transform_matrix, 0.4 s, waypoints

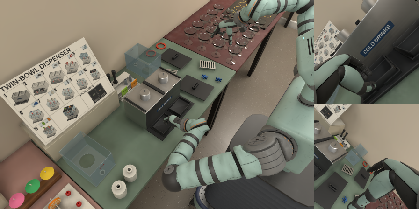R 456 -190 1186, 0 0 -100, 100 6 0, 57, tips 13 -8 104, 13 86 105, 5 37 63. L 471 156 847, 36 4 -93, -93 -9 -36, 15, tips 13 -25 104, 18 -53 105, 4 -53 105. Base. Camera 124 684 1807, 39 -48 -78, -77 -64 1
right matrix: -0.057 0.998 -0.001 0.456 0.998 0.057 0.001 -0.190 0.001 -0.001 -1.000 1.186; gripper: 0.057; thumb: 0.013 -0.008 0.104; index: 0.013 0.086 0.105; middle: 0.005 0.037 0.063
left matrix: 0.094 -0.930 0.355 0.471 -0.996 -0.085 0.041 0.156 -0.008 -0.357 -0.934 0.847; gripper: 0.015; thumb: 0.013 -0.025 0.104; index: 0.018 -0.053 0.105; middle: 0.004 -0.053 0.105
base: 0.000 0.000 0.000

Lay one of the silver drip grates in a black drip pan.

right matrix: 0.292 0.956 -0.002 0.493 0.956 -0.292 0.002 -0.253 0.001 -0.003 -1.000 1.089
left matrix: 0.093 -0.969 0.229 0.480 -0.996 -0.089 0.029 0.208 -0.008 -0.230 -0.973 0.891; thumb: 0.013 -0.025 0.105
